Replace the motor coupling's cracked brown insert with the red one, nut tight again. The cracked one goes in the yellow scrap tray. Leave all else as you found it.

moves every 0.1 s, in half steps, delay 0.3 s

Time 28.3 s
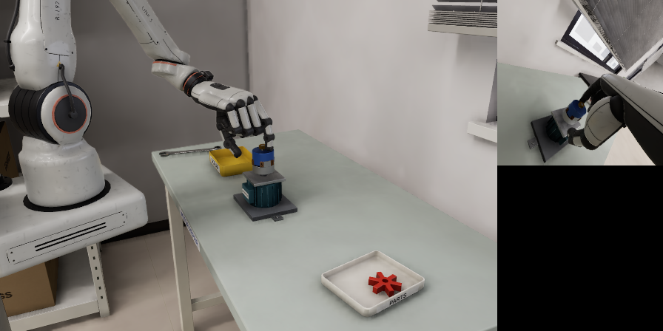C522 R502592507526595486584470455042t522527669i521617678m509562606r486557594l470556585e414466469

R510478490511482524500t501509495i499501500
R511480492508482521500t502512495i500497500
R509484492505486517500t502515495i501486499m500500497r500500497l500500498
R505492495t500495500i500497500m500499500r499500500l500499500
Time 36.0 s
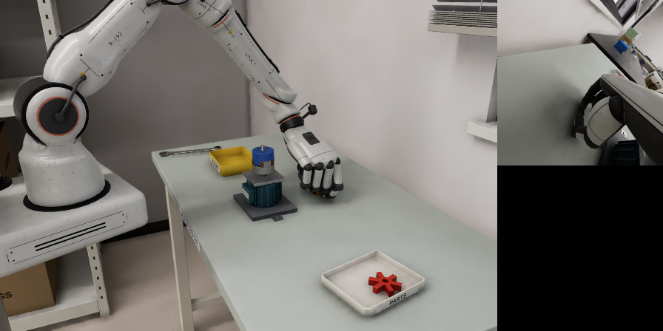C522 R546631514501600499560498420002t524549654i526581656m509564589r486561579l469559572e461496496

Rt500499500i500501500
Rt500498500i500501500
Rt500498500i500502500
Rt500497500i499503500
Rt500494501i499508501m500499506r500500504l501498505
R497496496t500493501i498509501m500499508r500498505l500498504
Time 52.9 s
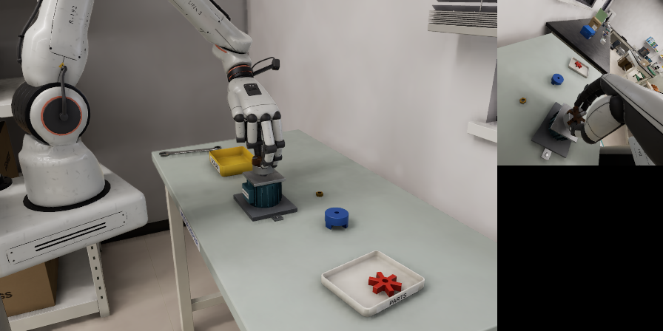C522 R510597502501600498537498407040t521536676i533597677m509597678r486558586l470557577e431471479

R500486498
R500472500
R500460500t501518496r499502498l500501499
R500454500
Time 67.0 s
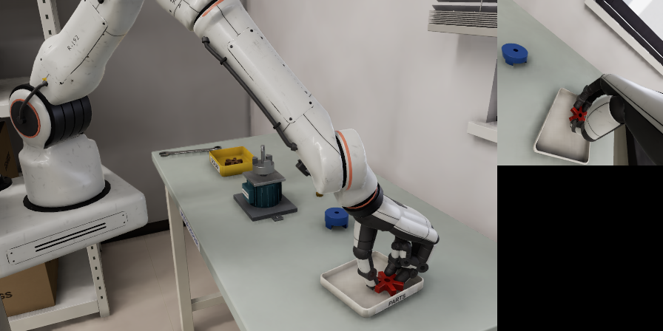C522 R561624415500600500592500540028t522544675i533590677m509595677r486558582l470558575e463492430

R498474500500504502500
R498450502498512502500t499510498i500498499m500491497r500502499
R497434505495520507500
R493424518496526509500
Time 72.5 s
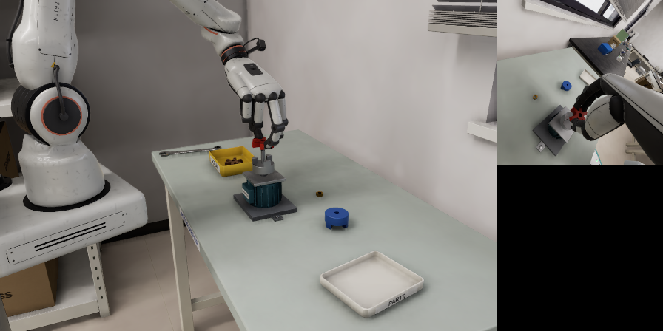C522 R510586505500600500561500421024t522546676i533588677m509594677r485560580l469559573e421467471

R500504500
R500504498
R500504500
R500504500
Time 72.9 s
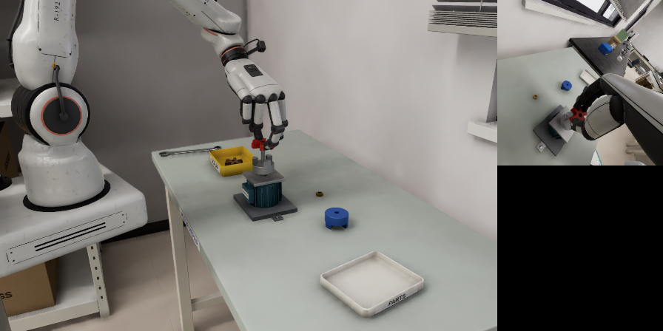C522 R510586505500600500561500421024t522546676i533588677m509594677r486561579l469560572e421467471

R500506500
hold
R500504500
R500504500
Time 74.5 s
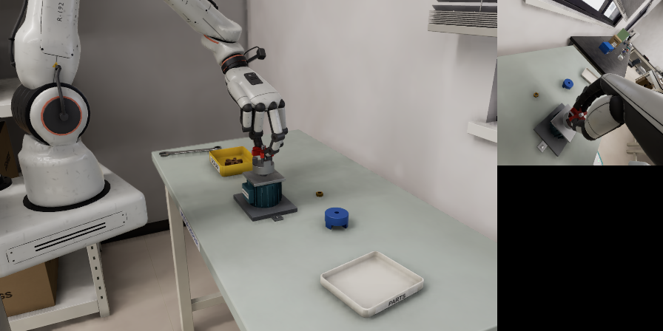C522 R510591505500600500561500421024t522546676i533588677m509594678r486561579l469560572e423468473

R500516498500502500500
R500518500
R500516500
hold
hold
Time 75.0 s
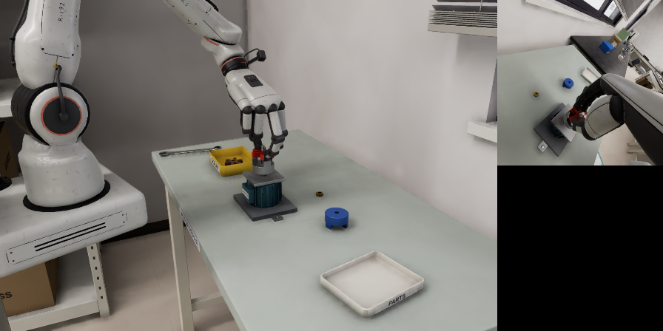C522 R510593505500600500560500420024t522546676i533588677m509593677r486561579l469560572e424468474

R500506500t502528490i499491497m499483494
R500500498t501510497i500497499m500494498
R500498498t500499500i500501500m500501500
Rt500499500i500501500
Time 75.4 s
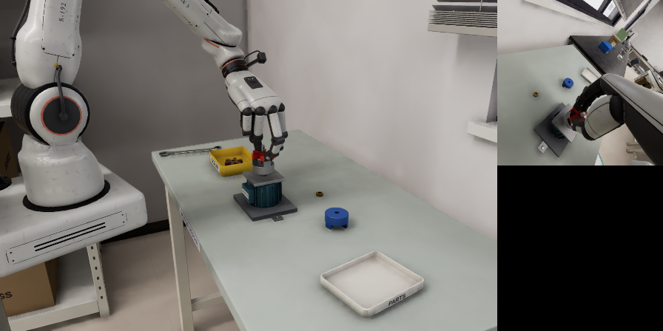C522 R510593505500600499560500420024t522545676i533587677m509593677r486561579l469560572e424468474

R500500500502500500500t500499500i500502500m500502500
Rt500498500i500503500m500502500
Rt500492500i500507500m500506500r500499502l500499502
Rt500486501i500514501m500512501
Rt499485500i500516501m500514501r500497508l501498506
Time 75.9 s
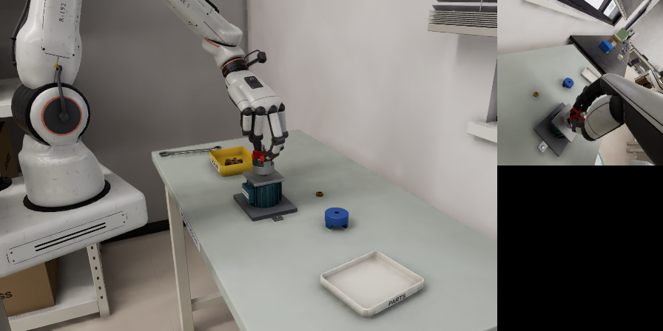C522 R510593505500600500560500420027t522543676i534589677m509595677r486561579l469560572e424468474

R500498498t500493500i499515501m501513501r500498506l502497508
R499488496t500499500i499510500m501508501l501498505
R500476498t500502500i500501500m500499500r500498505l500500502
R500470498i501495500m500493500l500500502
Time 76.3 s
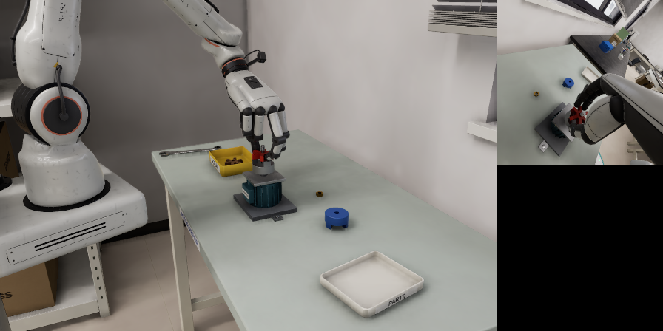C522 R510593505500600500560500420050t521531677i534599678m509604677r486559583l468558575e424468474

R500472498t500501500i501494500m500491500r500498504
R500484500m500494500r500500503l501500502
R500494500r500501502l501500502
Ri500499500r500501502
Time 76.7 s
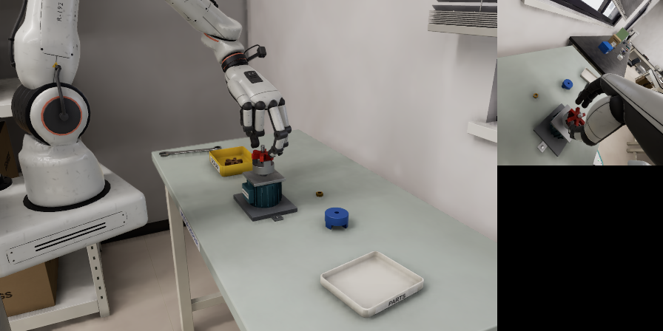C522 R510589505500600500560500420056t521530676i533606678m509608678r486556590l469557580e422468472

Rr500501501l500499502
Rt500501500i500498500m500497500
Rt500507500i500493500m500492500
Rt500511500i500489500m500488500
Rt500511500i500488500m500488500l501500500
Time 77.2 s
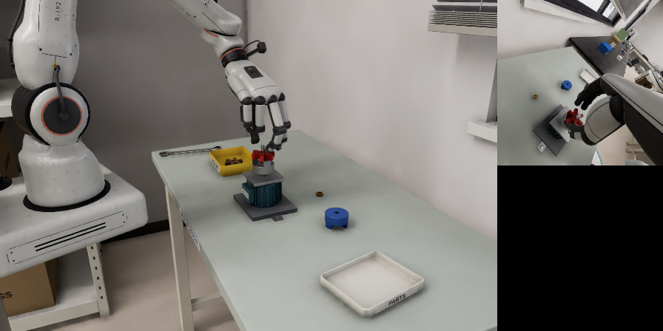C522 R510587505500600500560500420050t521531676i534602678m509602678r486557594l469556584e421467471

Rt500510500i500490500m500495500
Rt500502500i500495500m500495500
Rt500502500i500497500
Rt500499500m500499500
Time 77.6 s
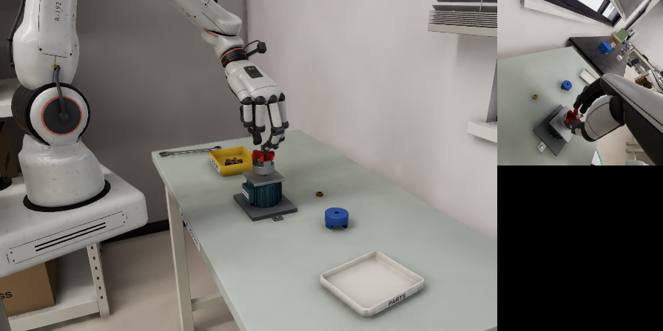C522 R510587505500600500560500420027t521541676i534590678m509590678r486557594l470556584e421467471

Rt500506499i499497499m500498499r500500499l500500499
Rt500501500i499500500m500499500r499500500l500500501
Rt500503499i500499499m500498499r499500500l501500500
Rt501507498i500496499m500496498r500501497l500500498
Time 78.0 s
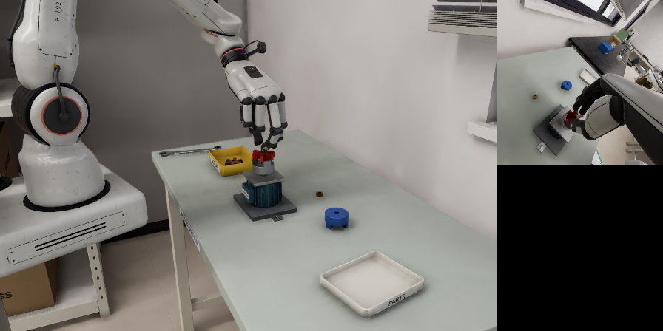C522 R510587505500600500560500420021t521544676i534586678m509587678r486557594l470556584e421467471

R500498498500502500500t500501500i501500500m500499500r501500500l501500500
R497498496500508498500t500504499i500499500m500498500r500500498l500500499
R497500495498516498500t500507498i499498499m499497499r500500496l501501496
R497500495496524499500t499497501i500502501m500502501r500500501l500500501
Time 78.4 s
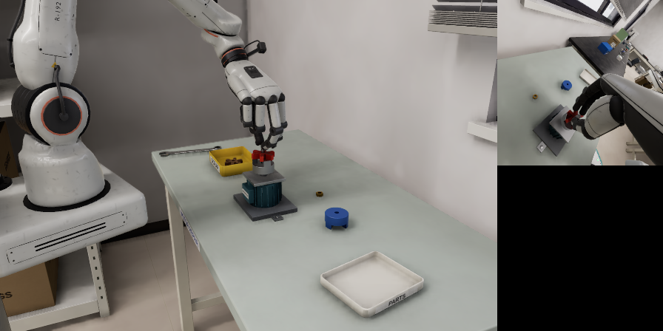C522 R510587505500600500560500420012t522550675i533583677m509584676r486557592l470556583e421467471

R497500495496528499500
R497498495495524497500r500500503l500500503
R497500495496520499500r500500501l500500501
R497500496498512500500
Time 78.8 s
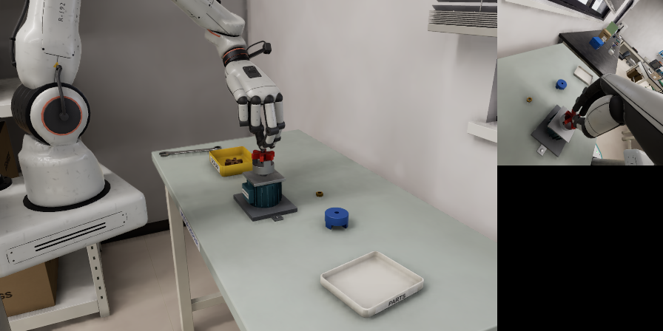C522 R510587504501600498546498411014t521549676i533585678m509585678r486557592l470556583e425469475

hold
hold
R498506498
R498516498
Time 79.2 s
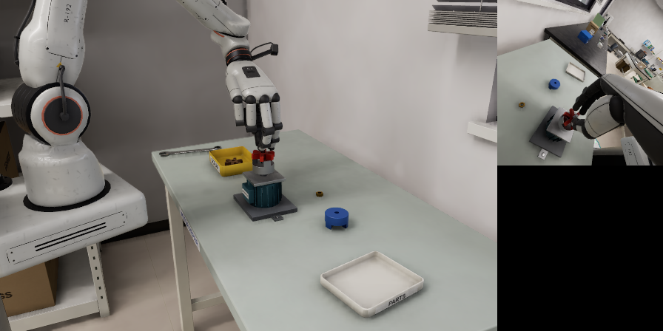C522 R509587503501600496537496407018t521547676i534586678m509586678r486557593l469556584e427470477

R498520498
R500518498
hold
R500506498
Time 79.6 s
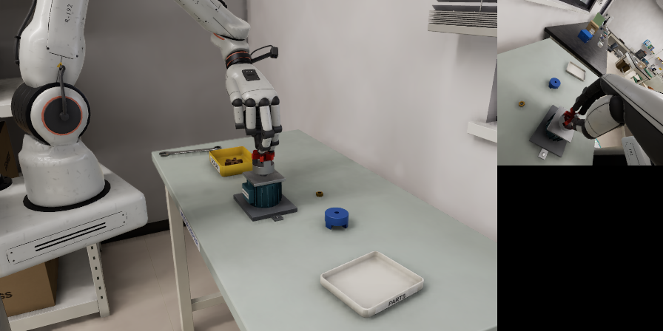C522 R509590503501600496537496407018t521547676i534586678m509586678r486557593l469556584e428470478

Rt501500501i500501500
hold
hold
R500506498
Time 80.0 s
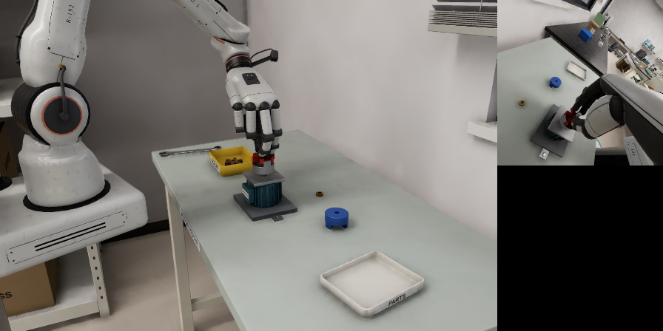C522 R509591503501600496537496407018t521547676i534585678m509586678r486557593l469556584e428470478

R500512498
R498516498
R498514498t502500499
Ri500501500
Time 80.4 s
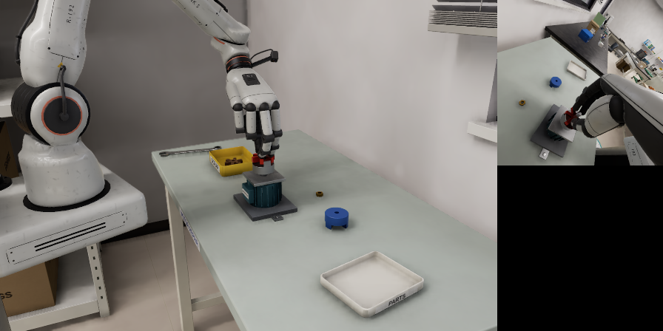C522 R509592503501600496537496407018t521547677i533586678m509586678r486557593l469556584e429470478

R499508496t502499500
R499508496
Rt502499501
hold
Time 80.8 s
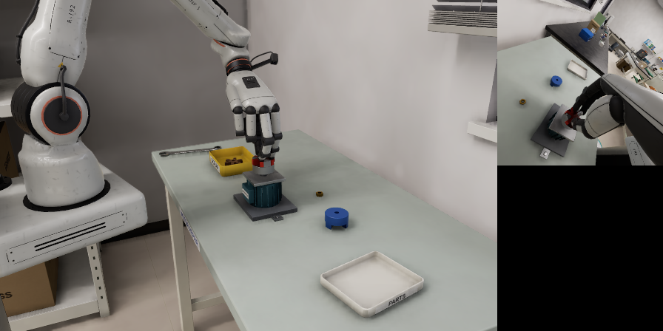C522 R509593503501600496537496407017t521547676i534586678m509586678r486557593l469556584e429471479

R499512496
R499514496t502498501i500499500
R497516496
hold
Rt503497501
hold
R497516496496500499500
R498516500487500494500
R496518501482500493500t504497501
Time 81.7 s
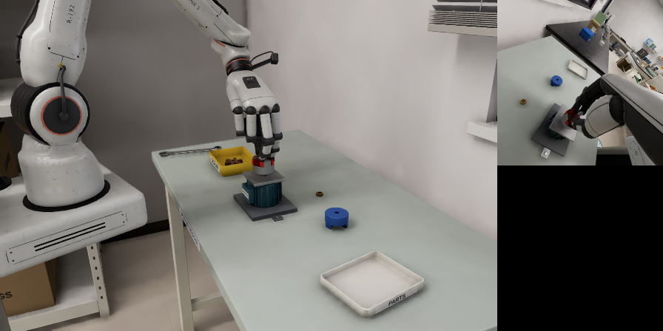C522 R509593503501600497537497407017t520548676i534586678m509586678r486557593l469556584e429471479

R498520498493500497500t504496501
R500520490509500504500
R501520485518500509500t505494502
R501518485520502508500t505494502
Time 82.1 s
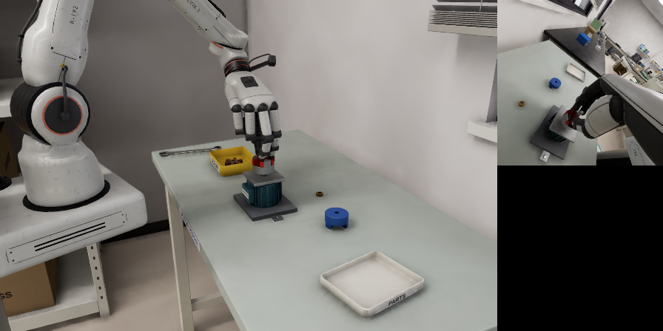C522 R509593504504600491537490408015t520549676i534586678m509586678r486557593l469556584e430472481

R498518492513502506500t504495502i500502501
R497518496t498501500i501504502m500503501
R496518499t497503499i501505502
Ri501506502m500504501
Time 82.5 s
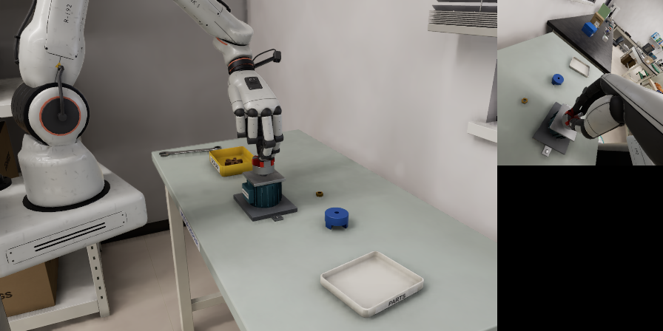C522 R510593503499600504537504407018t525544677i533583676m509584677r486557593l469556584e428470477

R496516499t498499499i501509502m500507501
R496506499t499492500i501517503m500513502
R496490499502500502500t499487500i501525502m500520501
R495466497500500492500t500484500i501528501m500526500
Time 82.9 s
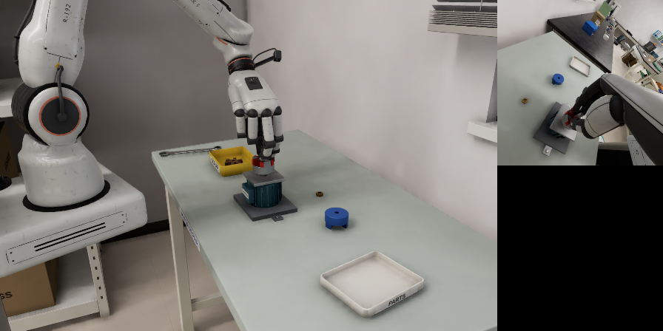C522 R510593503499600504537504407017t522546677i533583677m509586677r486557593l469556584e428470476

R495450495498500482500t500484500i500525499m500521499
R494450499500500480500i500507499m500507500
R496466499499500484500i500498500m500498500
R498482498498500490500
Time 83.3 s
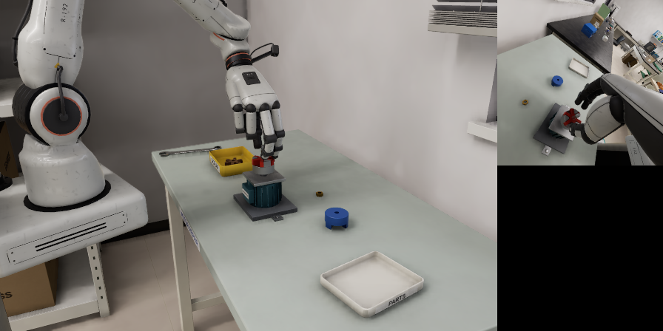C522 R509589503503600504537503407056t521532677i534609678m509609678r486557593l469556584e425469474

hold
hold
hold
R507490495
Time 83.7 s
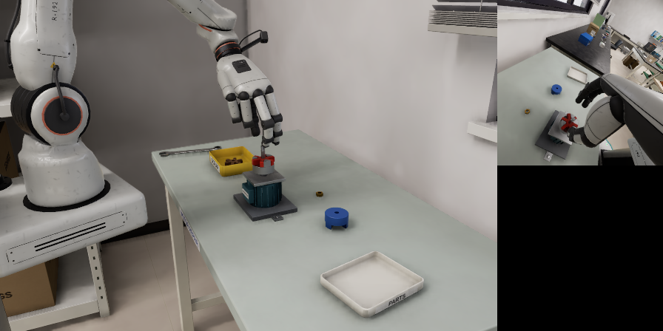C522 R509582503514599503537498407066t521523677i534611678m509611678r486557593l469556584e419467470

R518482486502502498500
R537484470503506495500
R556496454504508491500
R571512445504510489500
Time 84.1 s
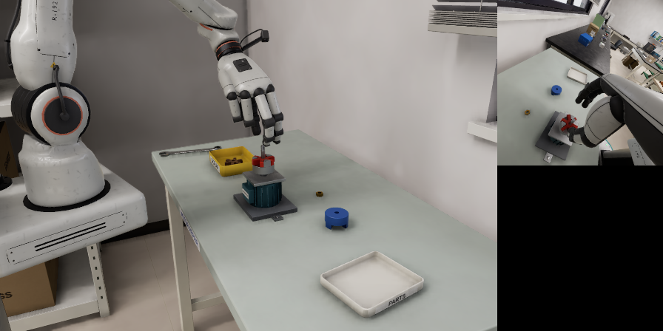C522 R510581502514599503537498407066t521523677i534611678m509611678r486557593l469556584e419467470

R574526442504512487500
R574542442503512485500
R571554445503512483500
R565558448501512484500
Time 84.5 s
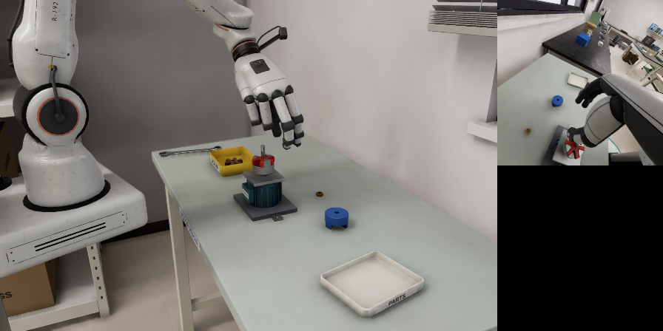C522 R524581493520598506531499405066t521523677i534610678m509611678r486557593l469556584e422467469

R564560451501512485500
R559564456501512485500
R547572460501512484500
R528576476501510485500
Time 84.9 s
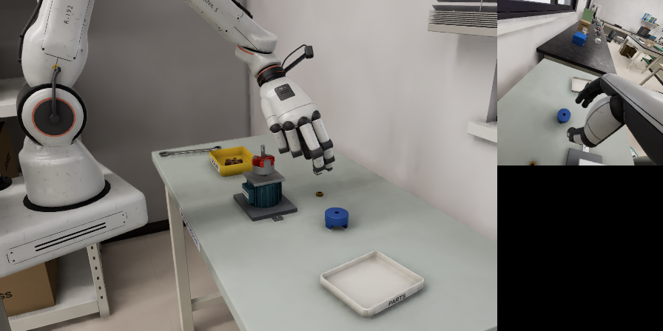C522 R540593481530595505522499402066t521523677i534610678m509611678r486557593l469556584e434471472

R508576490502508487500
R500560498500506490500
R496540501
R498518500
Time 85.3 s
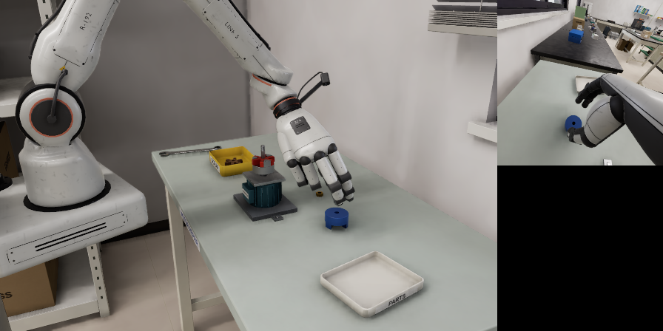C522 R549608474539592504514499401066t521523677i534610678m509611678r486557593l469556584e447477475

hold
hold
hold
hold
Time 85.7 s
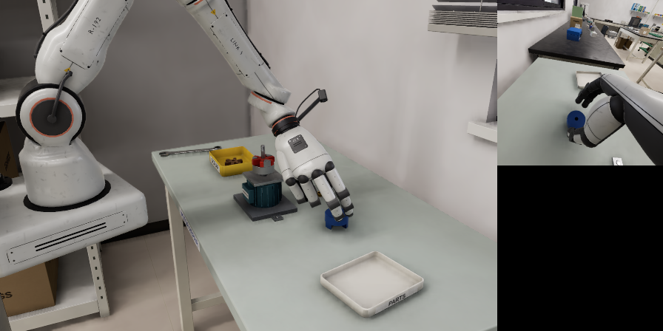C522 R550616474542591503512498401066t521523677i534610678m509611678r486557593l469556584e453482478

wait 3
R498508500
R498516502
R498522502
R498520500
R498520498
R500516498
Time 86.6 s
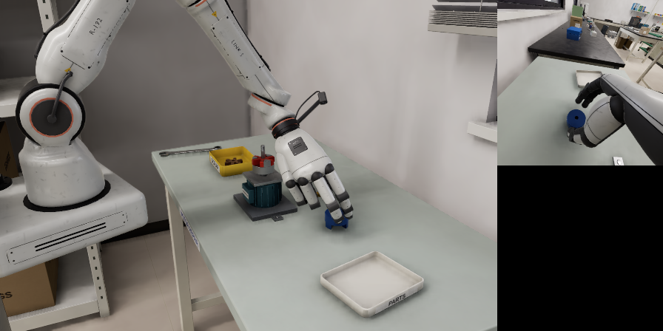C522 R549618474542591503512498401066t521523677i534610678m509611678r486557593l469556584e455483479

R500508500
R498502500
hold
hold
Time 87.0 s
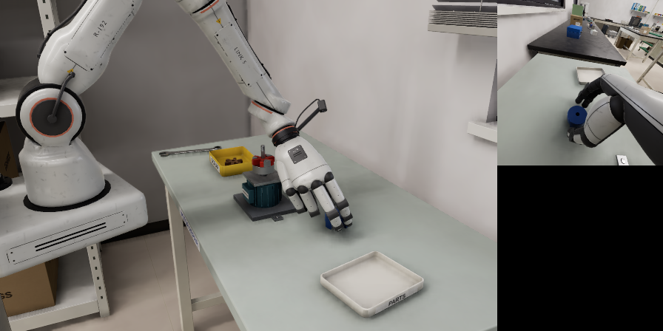C522 R550622474542591503512498401066t521523677i534610678m509611678r486557593l469556584e457485480

hold
Rt500503500i500497500m500498500
Rt500505500i500495500m500496500
Rt500505500i500495500m500496500
Rt500504500i500495500m500496500
Rt500504500i500495500m500496500
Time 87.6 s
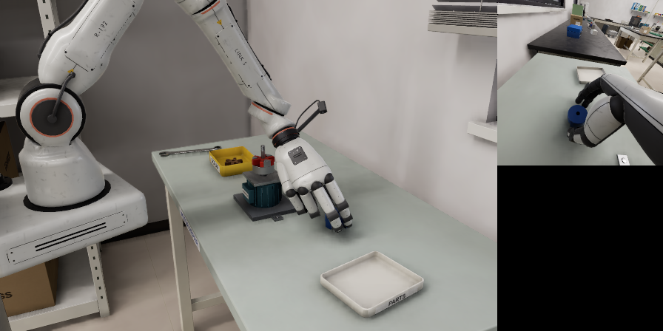C522 R549623475542591503512498401064t521524677i534609678m509610677r486557593l469556584e457485480

Rt500504500i500495500m500496500
Rt500504500i500495500m500496500
Rt500499500i500499500m500496501
Rt500499500m500496501
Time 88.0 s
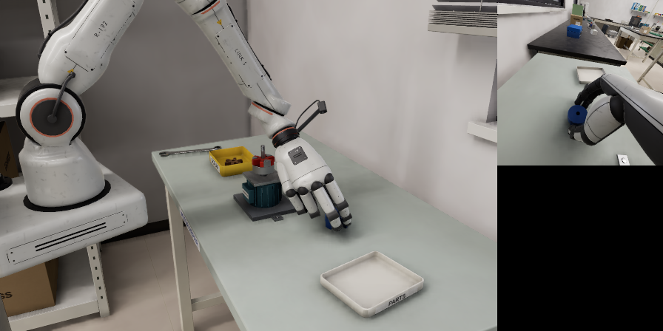C522 R549623475542591503512498401053t521530677i534603678m509604677r486557593l469556584e457485480

Rt500501500i499499500m500501500
Rt501512498i499494499m500498498r500500499l501500499
Rt501521496i499490498m500493497r500500496l501501496
Rt502527494i499487497m500488497
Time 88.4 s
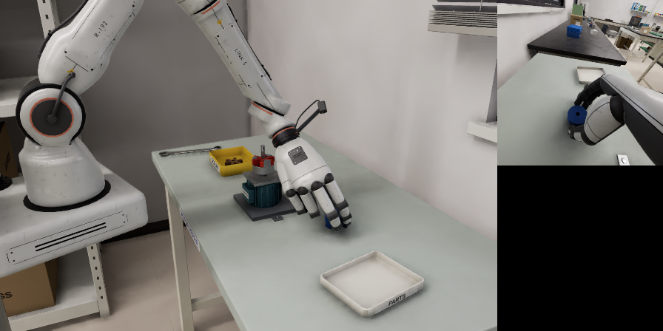C522 R549623475542591503512498401051t521529677i534601678m509600679r486557593l469556584e457485480

Rt502525494i498486497m500489497r500500496l501501496
Ri498486497m499488497r500500496l501501497
Rr500500496l501501497
Rr500501496l500501497
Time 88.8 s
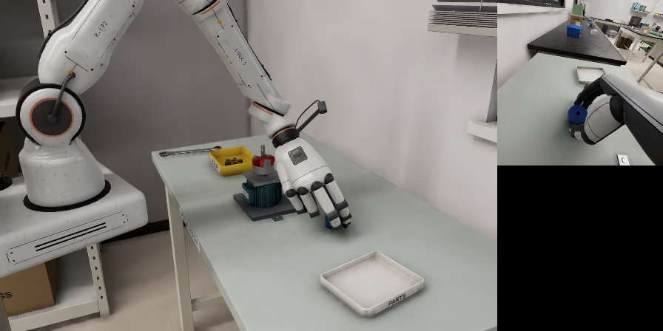C522 R549623475542591503512498401047t521533676i534600678m509600678r486557590l470556581e457485480

R498496498r500501496l500501497
R498486498
R500470498r499501496l500501497
R500446500500496500500
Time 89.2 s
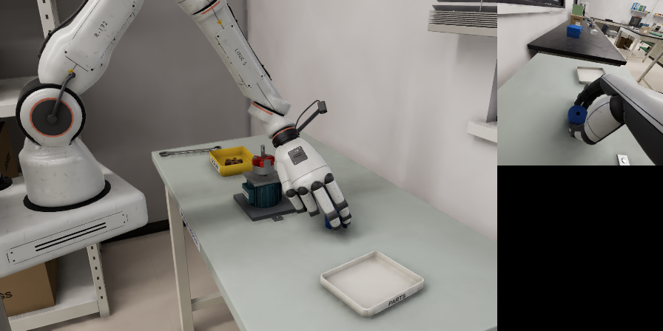C522 R549623475542591503512498401046t521532677i534600678m508600678r486557585l470558577e457485480

R496428501500492500500
R484414509500490500500r500502498l500501498
R469410518500490500500
R453416532500488500500
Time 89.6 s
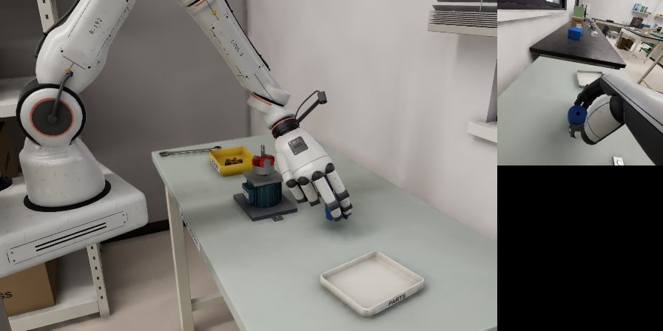C522 R549615475542591504514498401046t521532677i534600678m508600678r486558581l469559574e454482479

R441424540500488500500t502525494r499502499
R435428543500488500500
R437430543500488500500
R434432546500486502500
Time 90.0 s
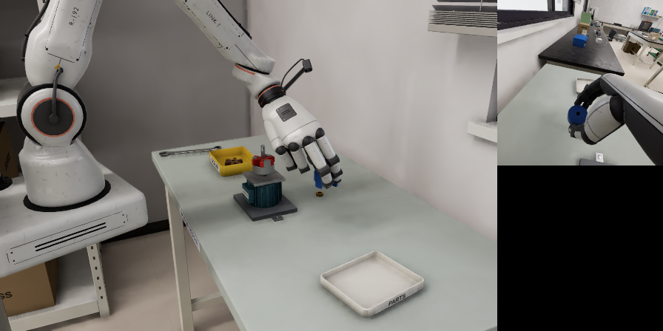C522 R541597480541591508522498403046t521532677i534600678m508600678r486560579l469560572e438473473

R430438549502486502500
R427454551502488502500
R425472552500488502500
R436490545500490502500
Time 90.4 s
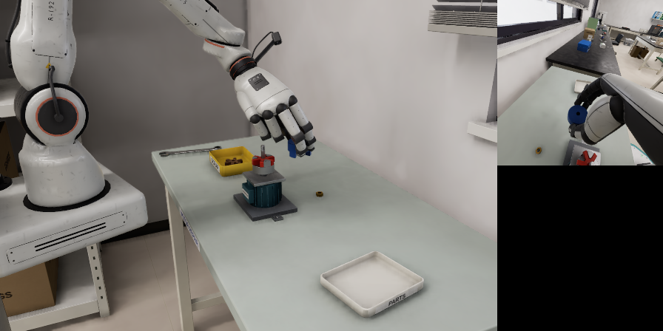C522 R527582490541591511531498405046t521532677i534600678m508600678r485561579l469560572e420467467

R448504537500492502500
R468516523502494502500
R482524512502496502500
R491528504
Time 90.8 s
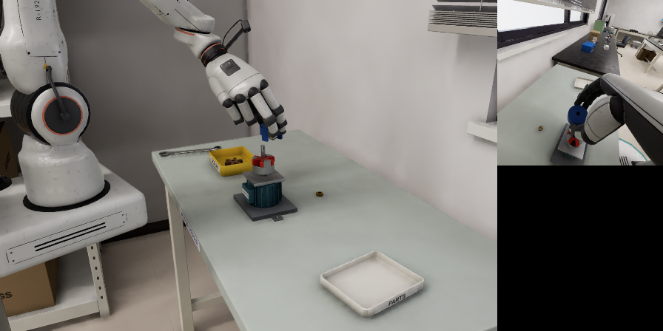C522 R511577501540591514539498408046t521532677i534600678m508600678r485561579l469560572e408465460

R496526501
R500516498
hold
hold
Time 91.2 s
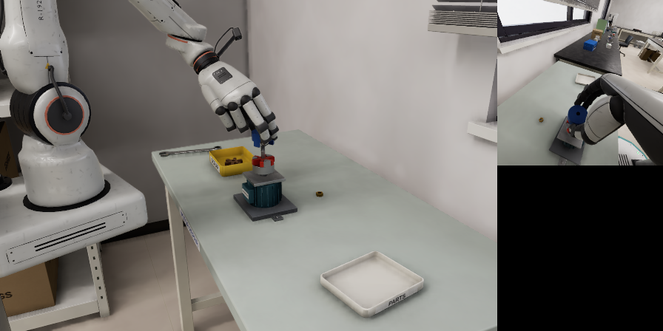C522 R508582503539591516540498409046t521532677i534600678m508600678r485561579l469560572e409465461

hold
R500502500
R500508500
R500512500
R500512500
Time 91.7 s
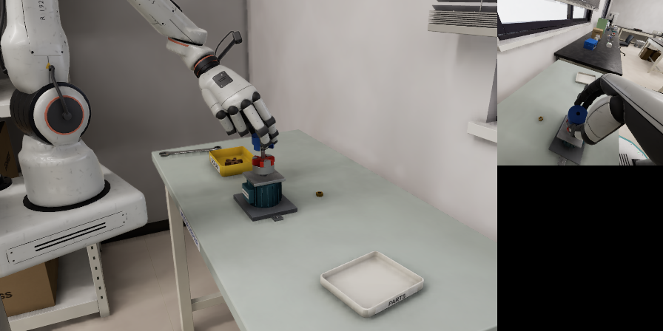C522 R508584503539591516540499409046t521532677i534600678m508600678r485561579l469560572e410465463

R500512498
R500510498
hold
R500500500
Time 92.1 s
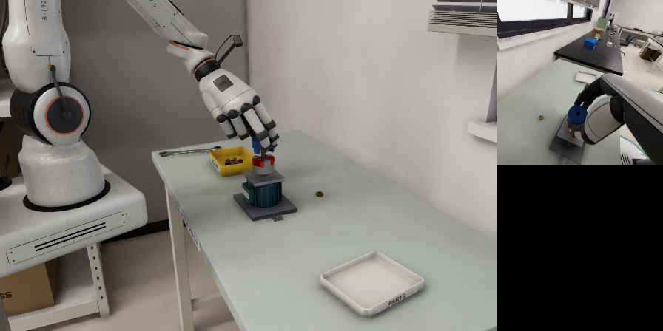C522 R509587503539591516540499409046t520532677i534600678m508600678r485561579l469560572e412465464

hold
hold
R500508498t504529492i498484496m500487495
R500518498t504534491i498482496m500485495
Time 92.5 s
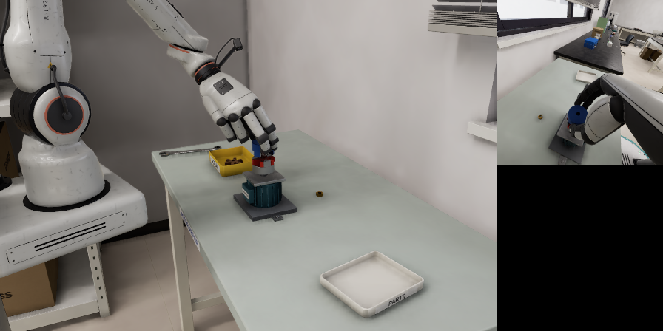C522 R509588503539591516540499409046t520532677i534600678m508600678r485561579l469560572e412465465

R500524498t504534490i498481495
R500522498t504535490m500485495
R500512498
hold
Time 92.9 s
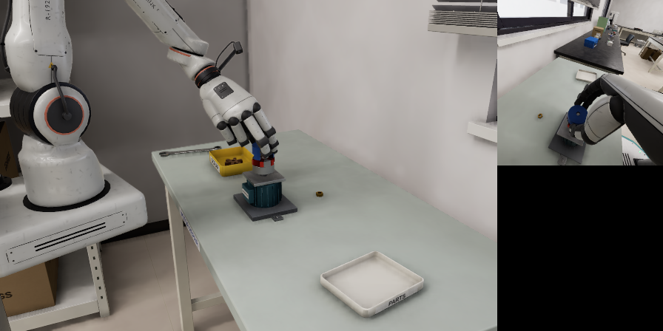C522 R509591503539591516540499409046t521533677i534599678m508600677r485561579l469560572e413466466

hold
R500504500t502518496i499491498m500492498
R502498500t499500500i500499500m500499500
Rt500499500i500501500m500501500
Rt500499500i500502500m500502500
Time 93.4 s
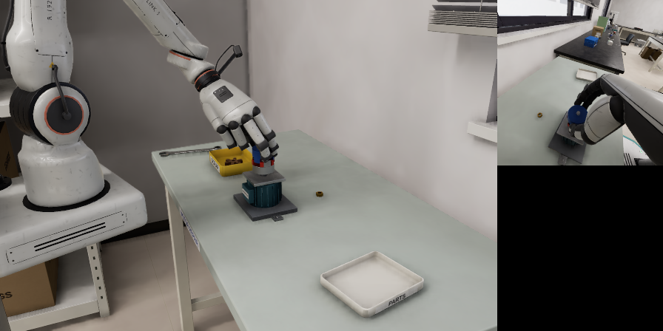C522 R508592503539591516540499408046t521533677i534599678m509600677r485561579l469560572e415466467

Rt501499500i500502500m500502500
R500498498t501498500i500503500m500502500
R500490498t501495500i500505500m500506500r500498505l501498504
R500482498l500499505
R500472498t500497500m500503500r500497510l502495506
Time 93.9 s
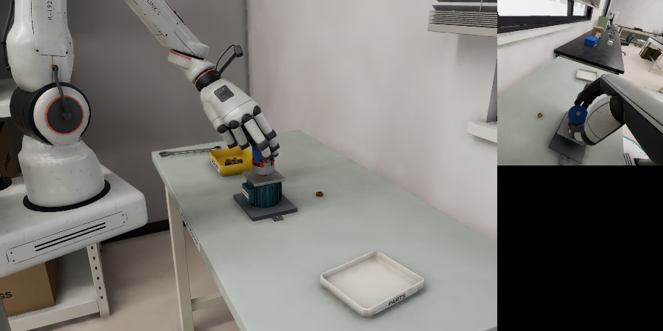C522 R509592503539591516540499409051t521530677i534602678m509602678r485561579l469560572e415466467

R500468498l501498507
R500470500r500500505l500500504
R500478500r500500503l500501504
R500488500t500501500r500500503
